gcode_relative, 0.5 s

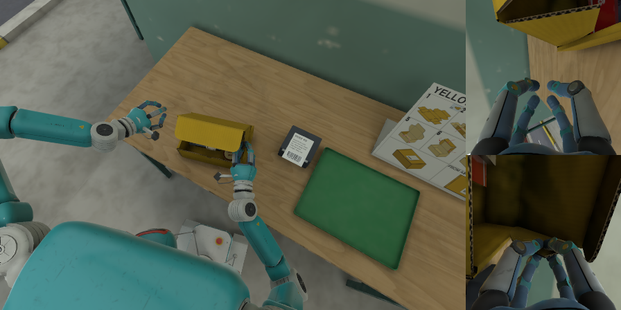R 488 -112 942, 97 23 4, 9 -55 83, 6, tips 0 -9 124, 8 0 123, 0 10 123, -7 0 123. L 530 204 971, 83 -30 -47, -55 -57 -61, 20, tips 0 17 123, 17 0 123, 0 -17 123, -17 0 123. Base. Camera 178 -185 1632, 36 14 -92, 27 -96 -4

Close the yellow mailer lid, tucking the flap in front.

T1 G91 G1 X0.0 Y0.0 Z0.0 A0.0 B0.0 C0.0 S0.0
T1 M100 (middle) 1.0 0.9 1.0
T1 M100 (ring) -1.0 0.0 0.9
T2 G91 G1 X30.5 Y0.1 Z12.6 A-2.3 B19.4 C1.0 S20.9
